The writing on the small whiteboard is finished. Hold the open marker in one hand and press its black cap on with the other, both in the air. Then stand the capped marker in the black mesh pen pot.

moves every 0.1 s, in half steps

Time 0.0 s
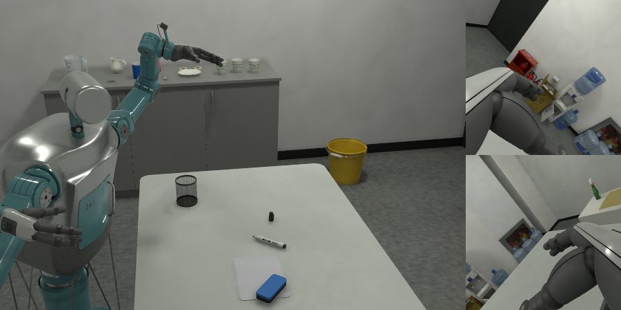C524 R408654500581524553553505416096t515488623i521606624m504606625e340713505 L477612696572519434437479425096t515512623i521394624m504394625e411653752

hold
Lm500502500
Li498500500m500519499
Li496500500m500544485
Li495500500m501556462
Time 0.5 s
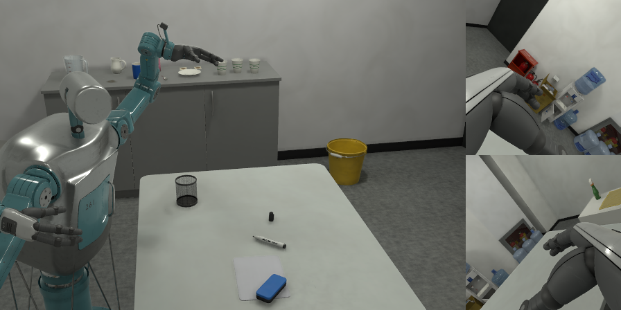C524 R408654500581524553553505416096t515488623i521606624m504606625e340713505 L477612696573519434437479425087t515512623i519395624m504426618e411653752

Lm502543456
Li498500500m502519468
hold
Lm501501493
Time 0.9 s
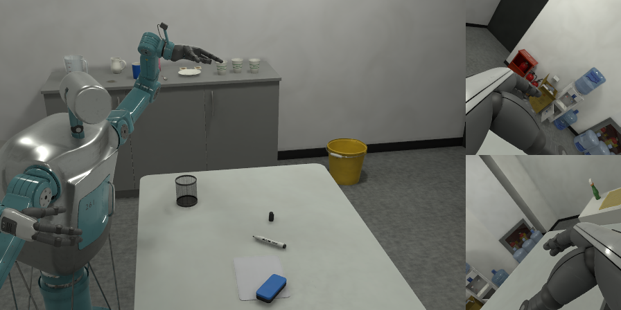C524 R408654500581524553553505416096t515488623i521606624m504606625e340713505 L477612696573519434437479425072t515512623i516395624m506456579e411653752

Lm500500495
Rt507504501i500503499m500501500
Rt537527501i501509496m500509499
Rt558557487i503525486m500522495
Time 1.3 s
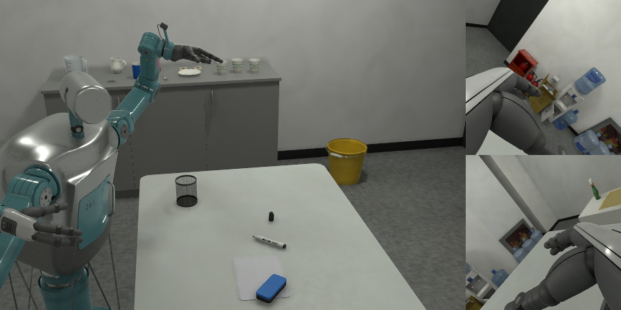C524 R408654500581524553553505416096t537500625i522610622m504612625e340713505 L477612696573519434437479425072t515512623i516395624m506456575e411653752

Rt551582467i505531479m500539482
Rt512589453i505530475m500536479
Rt487564462
Ri501505494m500508493
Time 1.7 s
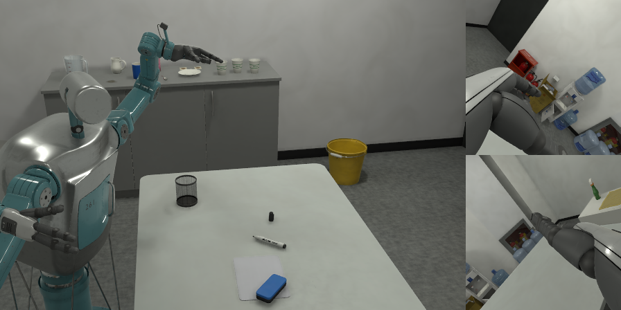C524 R408654499581524553553505416036t567595579i527641600m504651605e340713505 L477612696573519434437479425072t515512623i516395624m506456575e411653752

Rt487513492i500498501m501500499
Rt495503499i498481511m501488509
Rt501498502i497459511m501464515
Rt502496504i497448501m500445509
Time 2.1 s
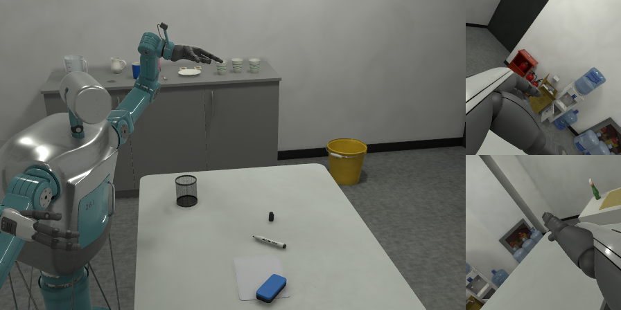C524 R408654500581524553553505416003t560600577i524610615m505627617e340713505 L477612696573519434437479425072t515512623i516395624m506456575e411653752

Rt505495503i499461492m500450500
Rt504496502m500468492
Ri500494496
hold
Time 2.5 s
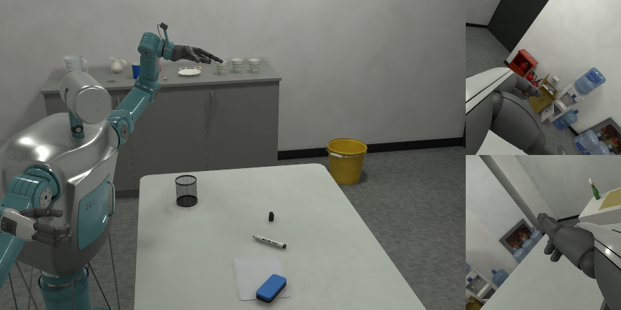C524 R408654500581524553553505416000t564596580i523581605m505584611e340713505 L477612696573519434437479425072t515512623i516395624m506456575e411653752

hold
L500500502498500500500
L505502506494500503500
L511508511486498505500
L518514520477496508500
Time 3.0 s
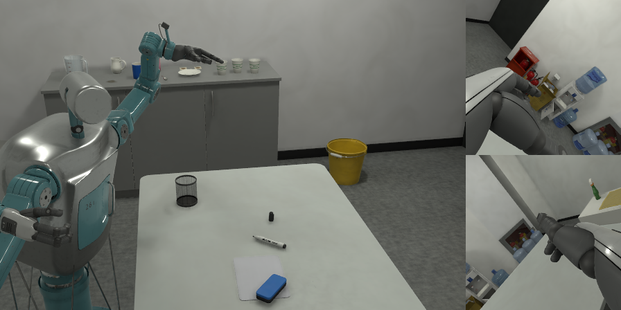C524 R408654500581524553553505416000t564595580i523581605m505584611e340713505 L478612697573518433438474426072t515512623i516395624m506456575e411654752

L525520528465496511500
L531528533455494514500
L538534539447494519500
L544544540440492521500
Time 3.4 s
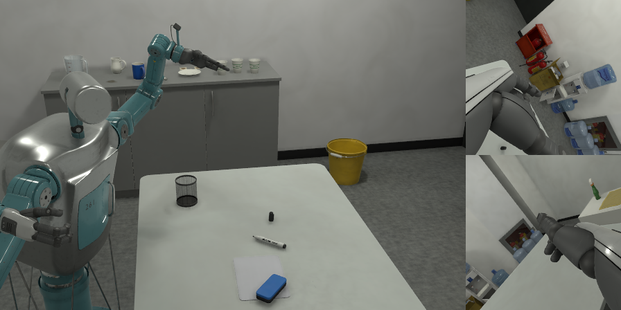C524 R408654499581524553553505416000t564595580i523581605m505584611e340713505 L485617704574504433445445437072t515512623i516395624m506456575e412662753

L552554540432490526500
Re500500500 L559564535424492531500e520554496
L564576524419492535500e527562492
L575590511409492542500e537568485
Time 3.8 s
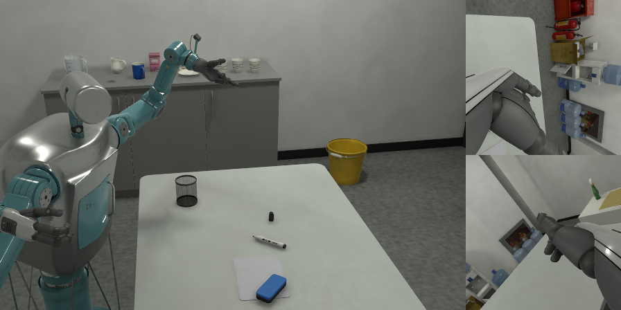C524 R408654499581524553553505416000t564595580i523581605m505584611e340713505 L496630711579487440465410474072t515512623i516395624m506456575e416673753

L580600495412492548500e542566478
L576600473416492552500e548560472
L576604449417494556500e551556465
L576606425419496561500e556550457
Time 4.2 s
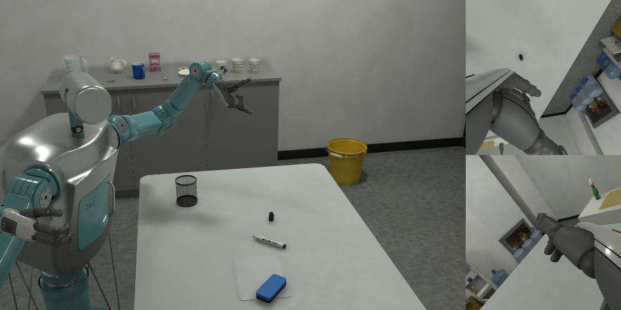C524 R408654499581524553553505416000t564595580i523581605m505584611e340713505 L514651707588485455502406535072t515512623i516395624m506456575e426686746

L568602404425498565500
L558594380432500568500
L548588361440502572500e567526436
L537580350452504573500e565512436
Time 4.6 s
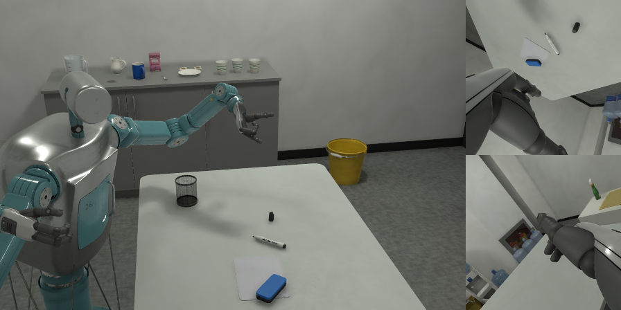C524 R408654500582524553553505416000t564595580i523581605m505584611e340713505 L527673682590509457541447574072t515512623i516395624m506456575e440694734

L521574350464504569500e560504434
L509570355474502567500e554500435
L498568366486500564500e547492438
L490570382497500556500e541488444
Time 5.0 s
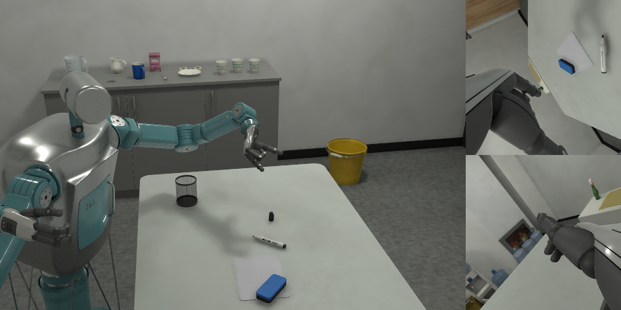C524 R408654500582524553553505416000t564595580i523581605m505584611e340713505 L529689650576543451558489580072t515512623i516395624m506456575e451694720

L485570399506498550500e534486451
L483570417512496543500e528486455
L482564435515496535500e523484460
L484558451515496529500e519484466
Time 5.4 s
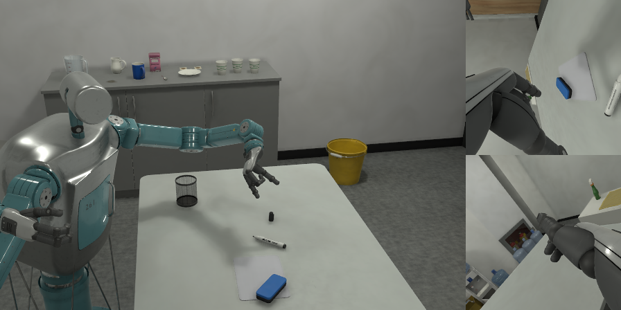C524 R408654499582524553553505416000t564595580i523581605m505584611e340713505 L524705632559568457558501582072t515512623i516395624m506456575e458691709

L485552463516494525500e516486473
L487544471516494521500e512488475
L490534479513494515500e510490479
L493526487509496511500e507490485
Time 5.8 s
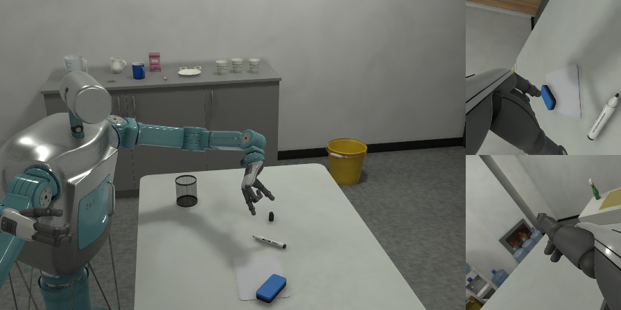C524 R408654499582524553553505416000t564595580i523581605m505584611e340713505 L521715625549581468554501584072t515512623i516395624m506456575e460688704

L495520490507498507500
L497510494504498504500
hold
hold
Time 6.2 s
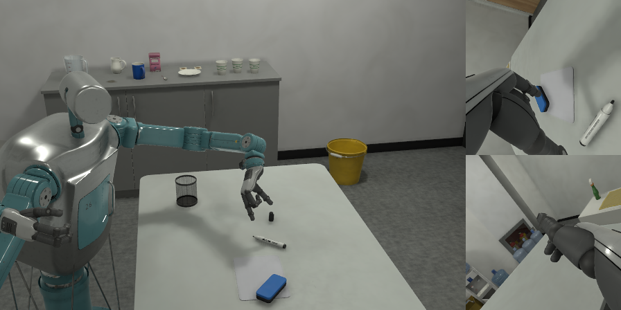C524 R408654500581524553553505416000t564595580i523581605m505584611e340713505 L520718624546584471553500585072t515512623i516395624m506456575e461687702

hold
R504502498504498500500 L500508500t500495501i499505501
R510506497508496499500 L500518500t500489501i499511501
R518510494512496499500 L502532502t500488501i500511501
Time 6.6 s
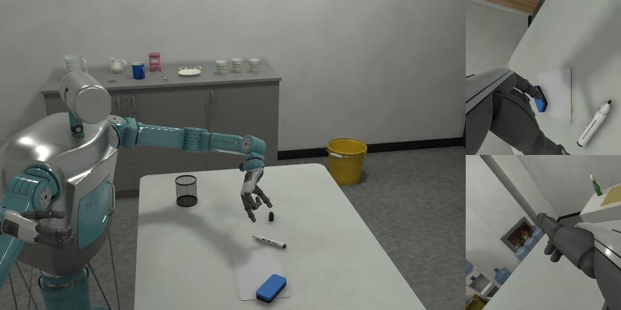C524 R409655499581522555555508417000t564595580i523581605m505584611e340713505 L520721624547584471553500585060t515505624i515403625m506456575e461688702

R525512492518494498500 L502540502t500487500i500512500
R533516489524490498500 L502548500t500488500i500513500
R539520486528488498500 L502550500500498500500t500487500i500513500
R543522486530488497500 L502546500t500486500i500513500
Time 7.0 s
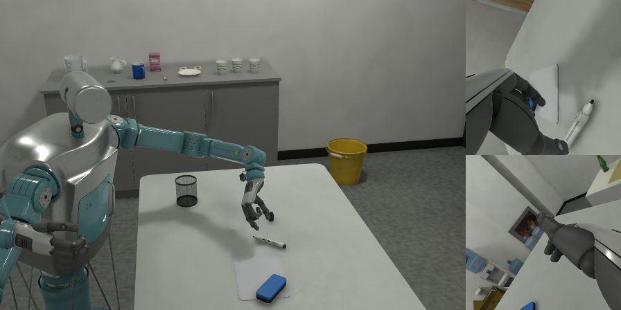C524 R417658497576509564561521424000t564595580i523581605m505584611e342715506 L521731624547584472552500585038t515490624i515418625m506456575e460692702

R547524488532486497500 L500536500t500488500i500512500
R549526490534486497500 L500526500t500491500i500505500
R551526491534486499500 L500516500t500498500i500504500
R556526497534486499500 L500508500t500498500
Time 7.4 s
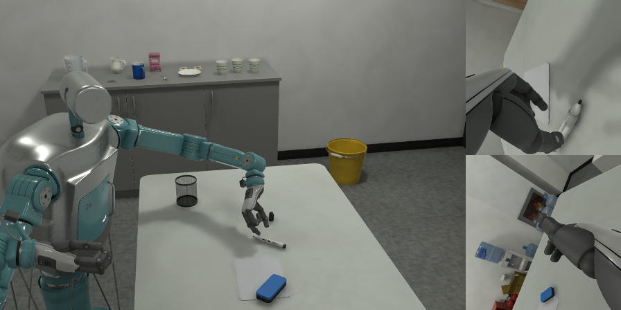C524 R427663495569491572570537439000t564595580i523581605m505584611e345717507 L521736624547584472552500585024t515480624i515426625m506456574e459695701

R558526501534486501500 Li500503500
R561528505534484503500 Lt501490498i501512498m500500498
R565528508532484503500 Lt500498500i500502500m500500499
R570530514532484503500 Li500498500m500500501
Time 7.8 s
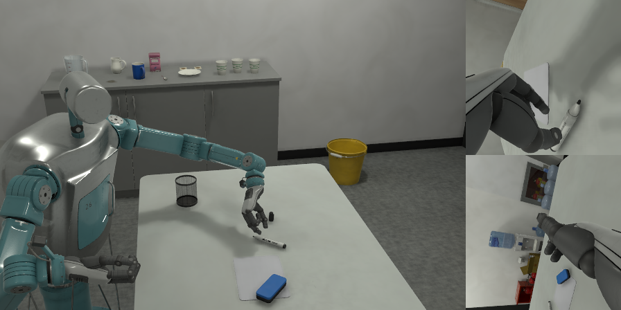C524 R441668497560473576575551459000t564595580i523581605m505584611e351718506 L521736624547584472552500585016t516476624i516433625m506456573e459695701

R572530518533484505500 Li499494501m500500501
R573532526531484507500
R575532531529484509500
R578532539529482511500 Lt500501500
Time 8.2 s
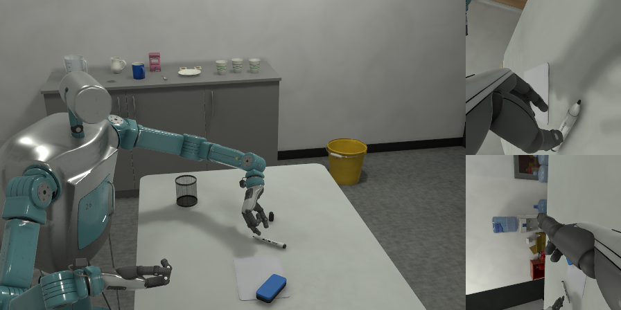C524 R457674502551458575576562482000t564595580i523581605m505584611e361719506 L521736624547584472552500585021t515478624i515428625m506456574e459695701

R579532547529482513500
R579532555527482516500
R580534563526482516500e568508520
R578534569522482516500e569508526
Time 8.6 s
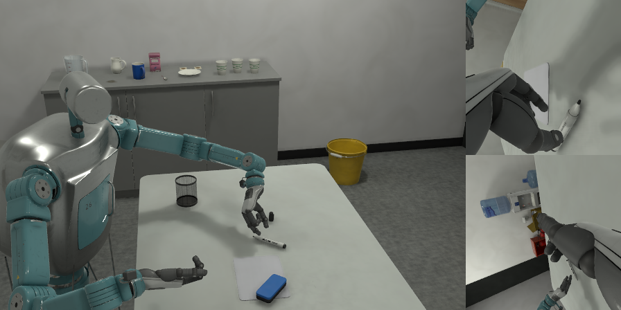C524 R474681515546448572570571507000t564595580i523581605m505584611e374720509 L521736624547584472552500585021t515478624i515428625m506456574e459695701

R575534572520482518500e565504526
R569534574516482519500
R563534579514484519500
R560534583510486521500
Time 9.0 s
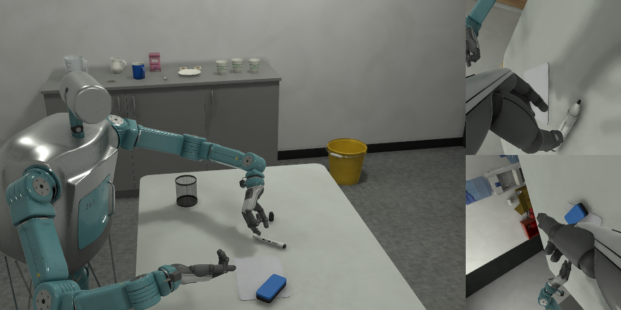C524 R489688531543446572558578525000t564595580i523581605m505584611e387720515 L521736624547584472552500585021t515478624i515428625m506456574e459695701

R556534585508486521500
R552538586504486522500
R548540586502488522500
R544542586500490522500
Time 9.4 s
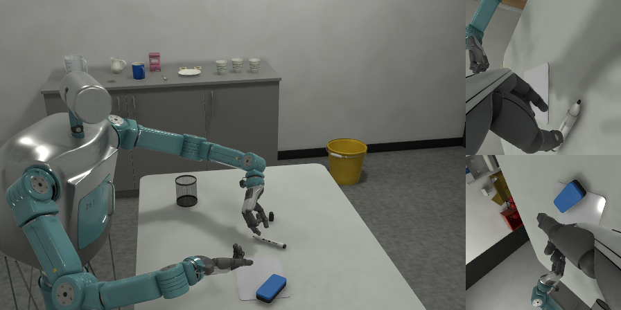C524 R500696550544450575542585532000t564595580i523581605m505584611e398719521 L521736624547584472552500585021t515478624i515428625m506456574e459695701

R540544587496490522500
R535546581494490521500
R531546576492492521500
R526544566490496519500e529496532
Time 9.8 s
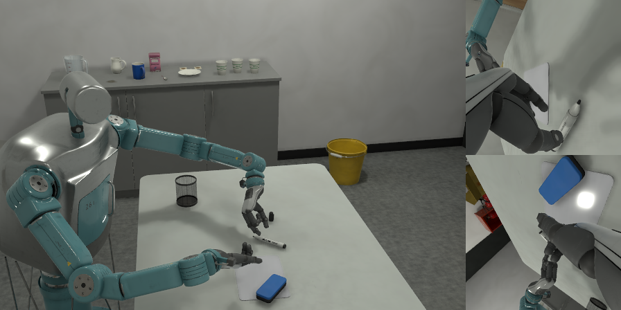C524 R507707567546460580526592531000t564595580i523581605m505584611e406717527 L521736624547584472552500585021t515478624i515428625m506456574e459695701

R519538559489496517500
R516532547491496513500
R513524537493498511500
R508518525495500507500
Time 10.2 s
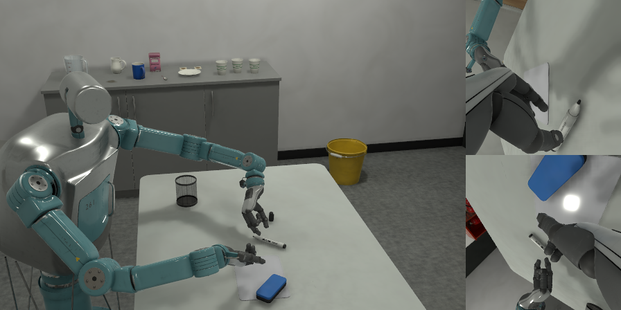C524 R511713577547469583517595526000t564595580i523581605m505584611e411716533 L521736624547584472552500585021t515478624i515428625m506456574e459695701

R506512518496498504500
R503506508
hold
R500500500
hold
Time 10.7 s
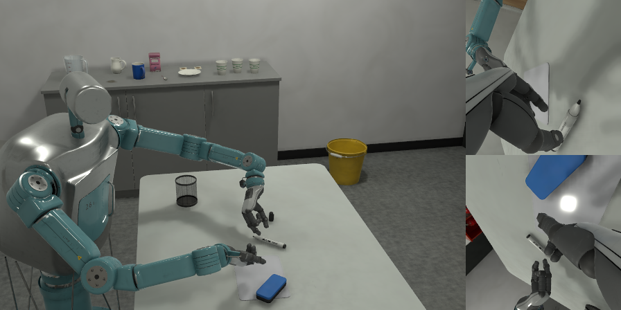C524 R512715578547471583515596525000t564595580i523581605m505584611e412715534 L521736624547584472552500585021t515478624i515428625m506456574e459695701

hold
L500504500
L500508500
L500512498
L500512498
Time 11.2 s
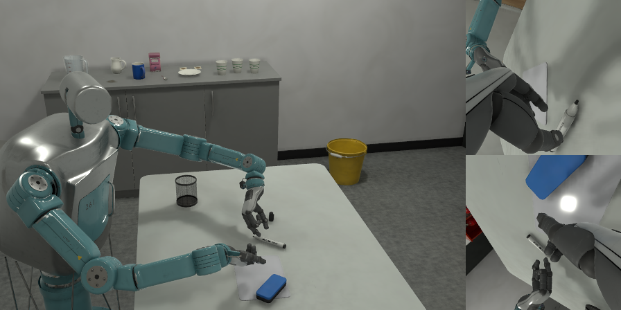C524 R512715578547471583515596525000t564595580i523581605m505584611e412715534 L521737624547584472552500585021t515478624i515428625m506456574e459696701

L500512500
L500512500
L500512500
L500510500
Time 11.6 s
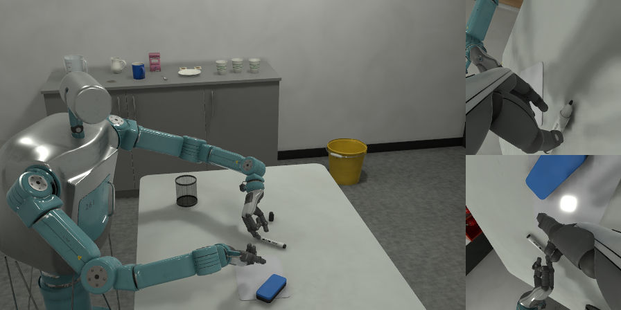C524 R512715578547471583515596525000t564595580i523581605m505584611e412715534 L521740624547584472552500585021t515478624i515428625m506456574e459697701

L500510500
L500512500
L500512500
L500512500
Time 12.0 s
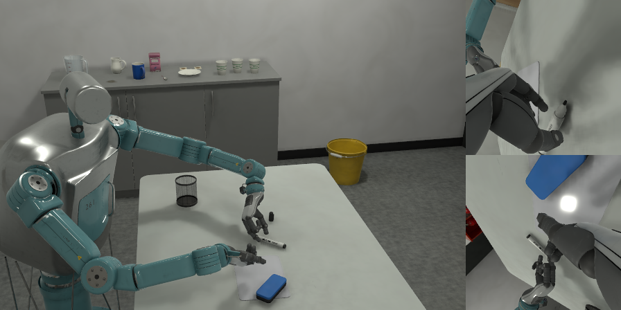C524 R512715578547471583515596525000t564595580i523581605m505584611e412715534 L521742624547584472552500585021t515478624i515428625m506456574e458698700

L500512498
L500510498
L500510500
L500512500
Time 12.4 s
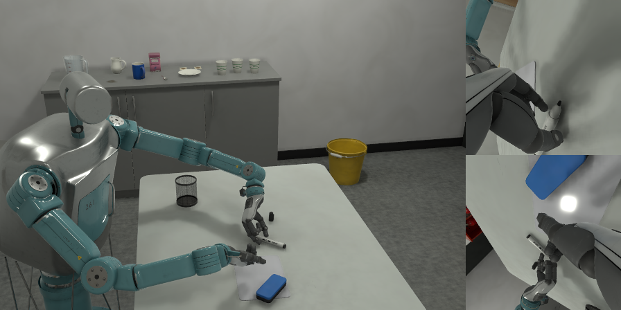C524 R512715578547471583515596525000t564595580i523581605m505584611e412715534 L521745624547584472552500585021t515478624i515428625m506456574e458699700

L500512500
L500500500
hold
hold
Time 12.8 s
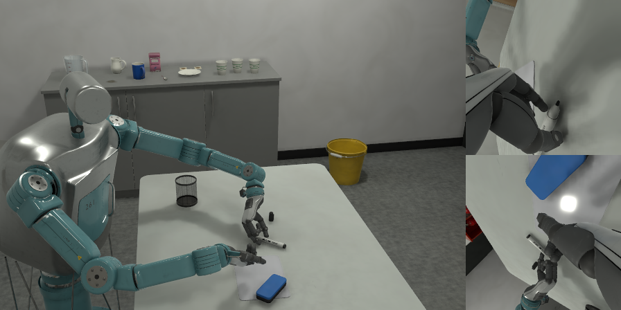C524 R512715578547471583515596525000t564595580i523581605m505584611e412715534 L521745624547584472552500585022t515479624i515428625m506456574e458699700

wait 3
Lt500496500i500503500
L500502500t501494499i501506499m500500499
Lt501489498i501511498m500500497
Lt501490498i501510498m500500497
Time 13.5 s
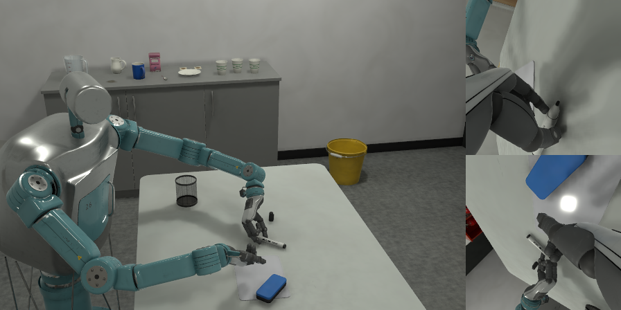C524 R511715578547471583515596525000t564595580i523581605m505584611e412715534 L521745624547584472552500585011t515471623i516435624m506456572e458699699

Lm500500497
Lt500495499i500504499m500500497
Li500504499m500500497
Lt500496499m500500497
L500498500t501496499i501504499m500500497
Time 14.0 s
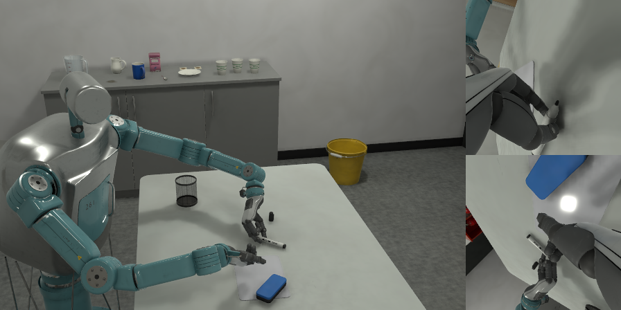C524 R511715578547471583515596525000t564595580i523581605m505584611e412715534 L521745624547584472552500585005t515467623i516439624m506456568e458699699

L500490500t501495499i501504499m500500497
L500478500m500500497
L500460500m500500497
L500442496i500505499m500499498
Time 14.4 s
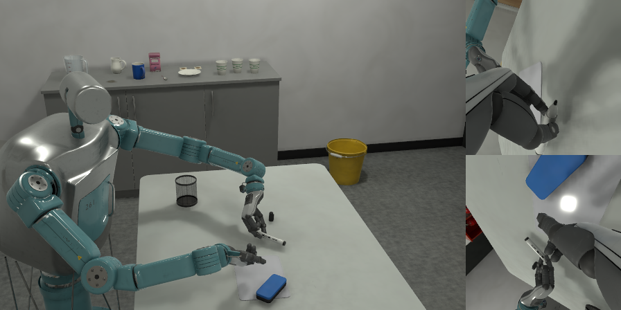C524 R512715578547471583515596525000t564595580i523581605m505584611e412715534 L521739624547584472552500585004t516467623i516439624m507456564e458697700

L494432480500500502500m500499498
L484428461
L472436436t500495499i501506499
L463446419502498500500
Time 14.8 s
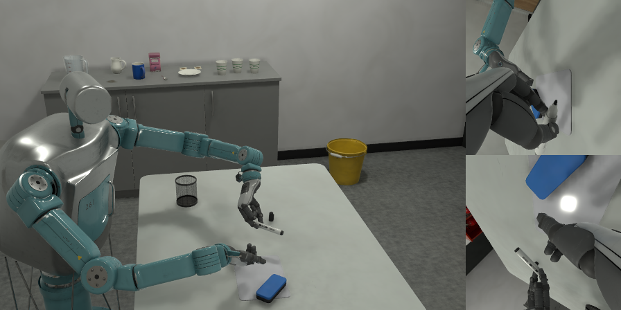C524 R511715578547471583515596525000t564595580i523581605m505584611e412715534 L516725614546584472552500586005t516467623i516439624m507455563e461691698

L454454416t500494499
L451458422t500493499i501507498
L450464436500498498500
L453470446
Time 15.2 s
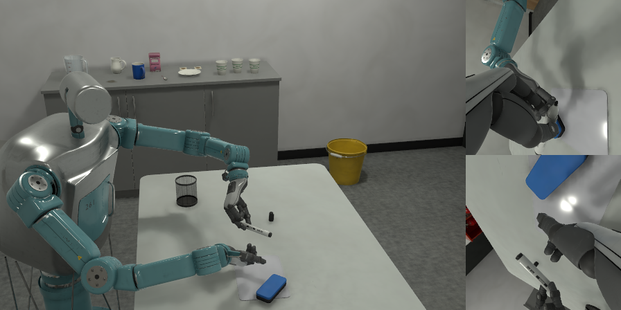C524 R512715578547471583515596525000t564595580i523581605m505584611e412715534 L506716599547584474550498587004t515467624i516439624m507455563e463687692

L460478457
L469482467498500498500
L478488478
L485492485
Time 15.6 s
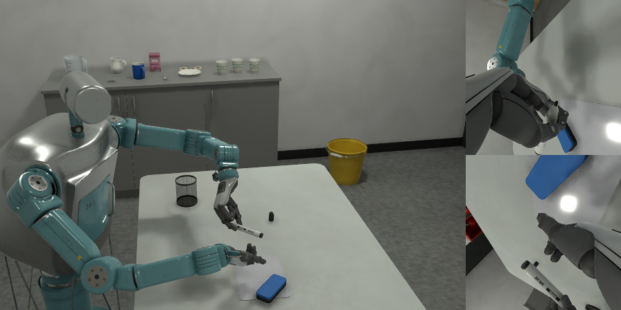C524 R511715578547471583515596525000t564595580i523581605m505584611e412715534 L500713592548583473550499587004t515467624i516439624m507455563e464685689

hold
L498500498
hold
hold
R505500508502500504500
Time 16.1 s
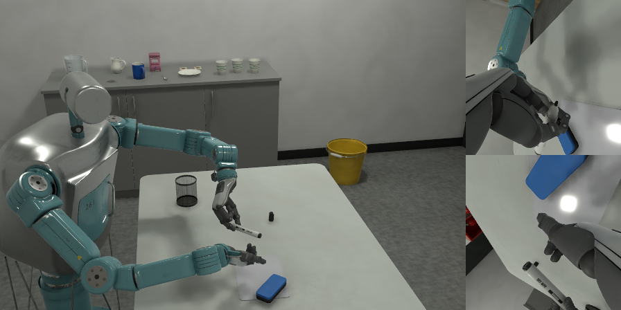C524 R512715578547471583515596525000t564595580i523581605m505584611e412715534 L499713591548583473550499587004t515467624i516439624m507455563e464685688

R509500515505500508500 L500500500500498500500
R514496527505502508500
R519494534503502506500
R523488538502500504500
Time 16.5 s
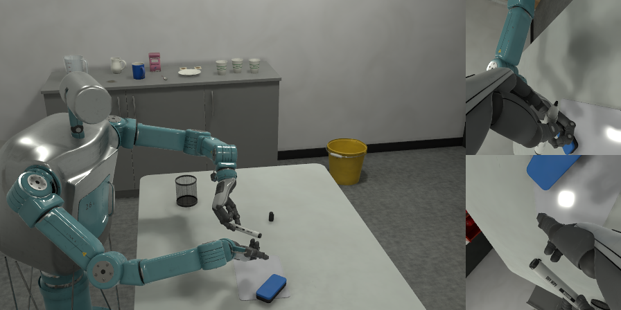C524 R515714584549471582510596528000t564595580i523581605m505584611e415714537 L499713591548583474549499587004t515467624i516439624m507455563e464685688

R523484538
R521482534
R517482529i500492496m500491496
R514482523i499487493m500486492
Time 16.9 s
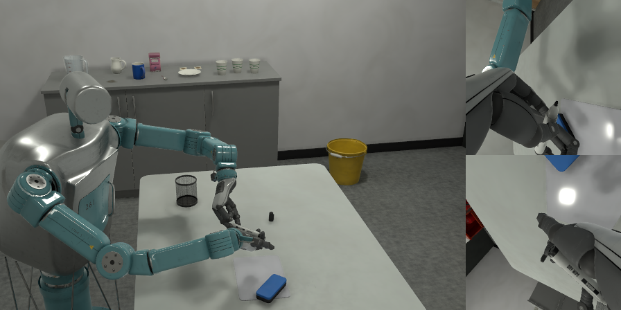C524 R519710591549471582510595528000t564595580i523576603m505579609e420710542 L499713591548583474549499587004t515467624i516439624m507455563e464685688

R509486515i499487493m500486492
R507488511i499489492m500487491
R505492508i500490491m500489490 Lt501492498i501508498
R502496504i500492490m500490489
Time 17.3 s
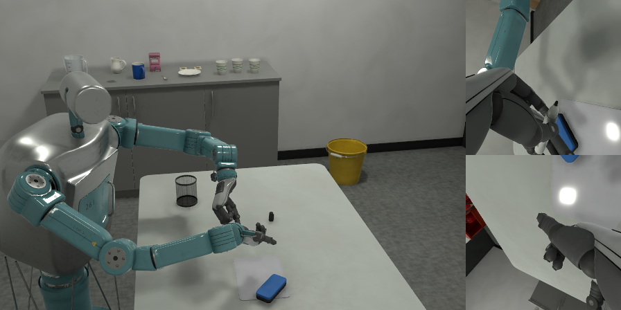C524 R521707593549471582510595528000t564595580i522561592m505563597e422708543 L499713591548583474549499587004t515467624i516439625m507455563e464685688

Ri500493490m500492489
Ri500494490m500494489
Ri500494490m500493488
Ri500494489m500493488
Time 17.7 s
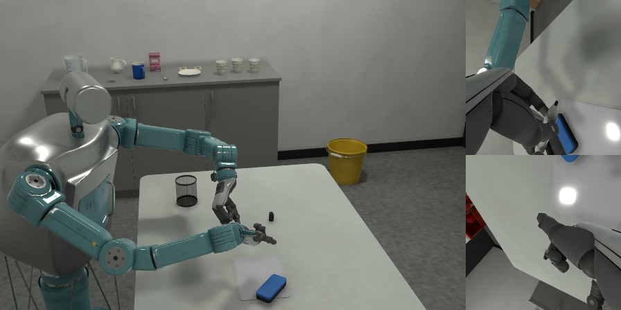C524 R521707593549471582510595528000t564595580i522554579m505554582e422708543 L499713591548583474549499587004t515466624i516439625m507455563e464685688

Ri500494489m500494488
Ri500497495m500497495
Ri501500500m501500500
Rt498501500i500500499m500500499
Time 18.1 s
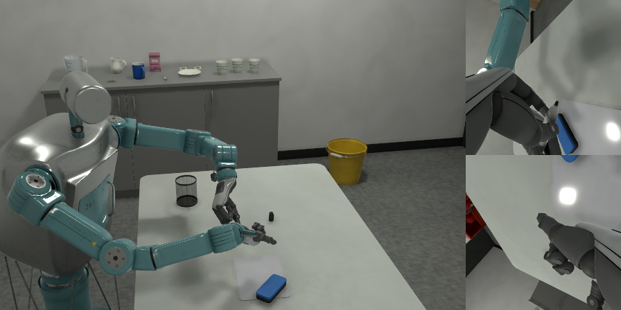C524 R521707593549471582510595528000t564595580i523550573m505550575e422708543 L499713591548583474549499587004t515467624i516439625m507455563e464685688

Rt496502499i500500498m500500497
Rt495503499i500500497
Rt494503499i500500496m500500495
Rt495502499i500500496
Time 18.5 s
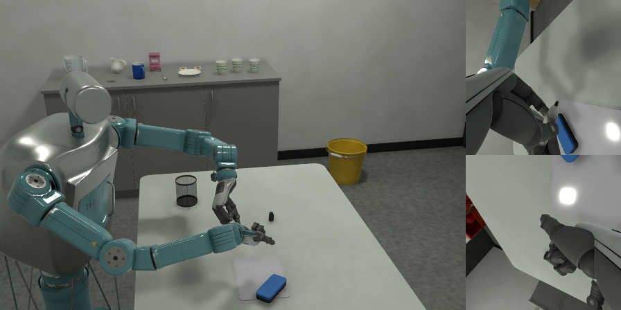C524 R521707593549471582510595528000t559598579i523550569m505550570e422708543 L499713591548583474549499587004t515467624i516439625m507455563e464685688

Ri500500495m500500495
Rt497501499i500500495m500500495 Lt501494498i501506498
Rm500500495 Lt500498500i500502500
Rt498501500i500501496m500501495 Lt500501500i500499500
